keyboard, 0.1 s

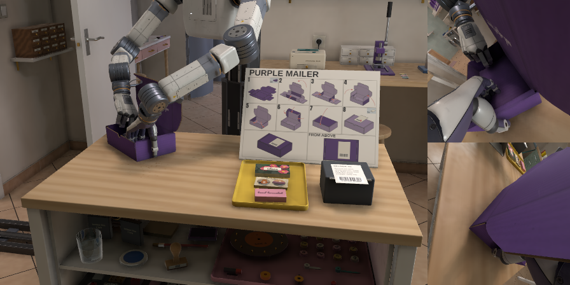R -324 516 1512, -29 95 -8, 61 12 -78, 10, tips 15 37 125, 23 62 124, 6 61 123, -11 43 54, -22 42 51. L -220 523 1364, 7 100 2, 63 -3 -78, 64, tips 13 -8 124, 20 -83 125, 2 -89 123, -12 -82 122, -28 -83 109. Base. Camera 541, 0 34 94, 100 1 0

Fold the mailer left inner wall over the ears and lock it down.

R> x10 L> x16
